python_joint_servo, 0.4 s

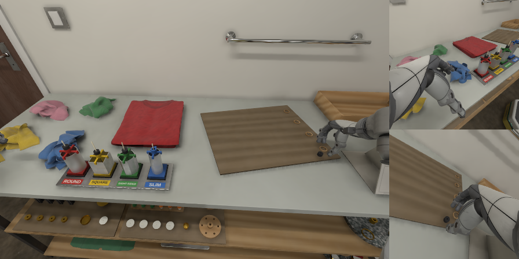R joints 78 117 -118 121 35 -24 82, 466 -610 63, 5 4 -100, 94 -35 3, 47, tips 13 19 134, 25 83 136, 7 82 136, -11 43 71. L joints 42 64 -7 70 103 -92 -14, 640 489 147, -26 -42 -87, -85 53 0, 104, tips 9 10 133, 25 -112 135, 7 -113 135, -11 -113 131. Torso joints 628. Base. Head -15 40. Camera 136 -22 537, 74 -20 -64, -26 -97 0
right.servo_j([1.362, 2.037, -2.055, 2.110, 0.612, -0.418, 1.432])
right.gripper.move(0.047)
right.move_thumb(0.013, 0.019, 0.134)
right.move_index(0.025, 0.083, 0.136)
right.move_middle(0.007, 0.082, 0.136)
right.move_ring(-0.011, 0.043, 0.071)
left.servo_j([0.731, 1.114, -0.127, 1.221, 1.803, -1.614, -0.251])
left.gripper.move(0.104)
left.move_thumb(0.009, 0.010, 0.133)
left.move_index(0.025, -0.112, 0.135)
left.move_middle(0.007, -0.113, 0.135)
left.move_ring(-0.011, -0.113, 0.131)
torso.move(0.628)
base.move(0.000, 0.000, 0.000)
head.move(-0.260, 0.695)

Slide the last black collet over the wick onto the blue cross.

right.servo_j([1.362, 2.032, -2.056, 2.109, 0.604, -0.422, 1.442])
right.move_thumb(0.014, 0.019, 0.134)
